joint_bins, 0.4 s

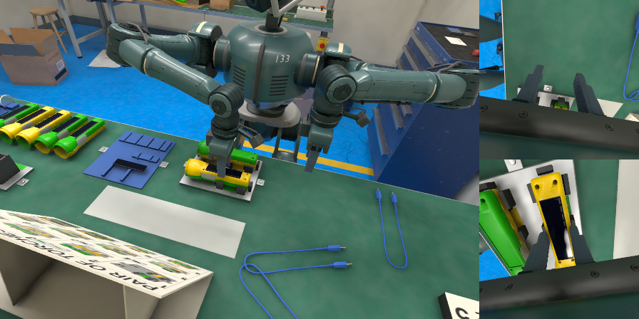R joints 109 17 -103 99 -73 81 -13, 412 -14 73, -1 -1 -100, 100 3 -1, 31. L joints 118 54 -100 121 -70 92 -23, 368 201 133, 0 0 -100, 100 2 0, 45. Torso joints 258. Base. Camera 895 145 571, -72 -17 -67, -29 96 6

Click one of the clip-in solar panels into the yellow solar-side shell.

130 128 130 128 130 130 128 72 128 128 128 128 128 128 128 104 128 128 128 128
